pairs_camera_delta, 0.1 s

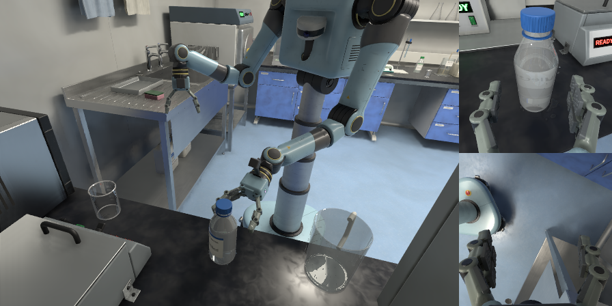R -193 -165 1019, 1 95 30, -98 6 -17, 104. L 6 174 630, -53 66 -53, -83 -29 47, 88. Camera 557, 4 -86 -51

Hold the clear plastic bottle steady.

R: position x=+0 y=+0 z=+0 | L: position x=-12 y=+19 z=-10 rotation rx=+0.2 ry=+0.1 rz=+0.0
